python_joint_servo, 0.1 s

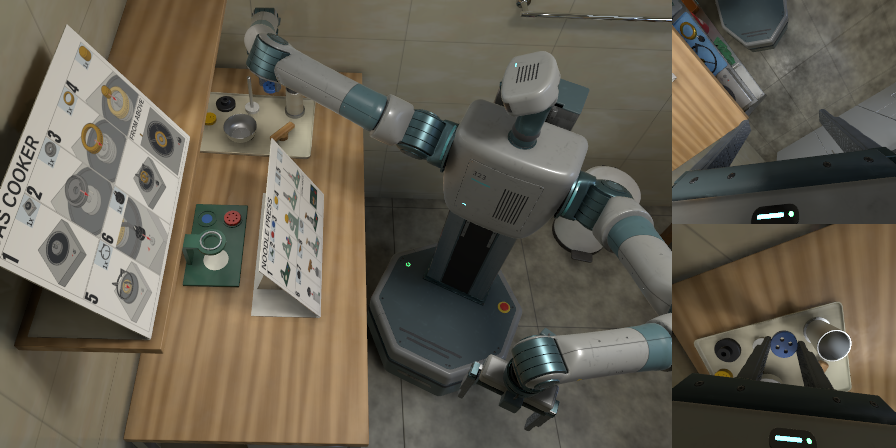R joints 150 68 62 83 65 65 28, -129 -825 107, 0 0 -100, -1 100 0, 48. L joints 119 28 -101 82 115 -97 53, 646 161 347, 0 0 -100, 0 100 0, 128. Torso joints 655. Base. Camera 1101 -14 1505, -50 -22 -84, -45 89 4
right.servo_j([2.610, 1.179, 1.080, 1.457, 1.141, 1.134, 0.497])
right.gripper.move(0.048)
left.servo_j([2.072, 0.485, -1.760, 1.426, 2.000, -1.685, 0.925])
left.gripper.move(0.128)
torso.move(0.655)
base.move(0.000, 0.000, 0.000)

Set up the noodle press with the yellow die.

right.servo_j([2.614, 1.100, 0.984, 1.451, 1.090, 1.256, 0.549])
right.gripper.move(0.039)
left.servo_j([2.071, 0.485, -1.760, 1.427, 1.999, -1.684, 0.926])
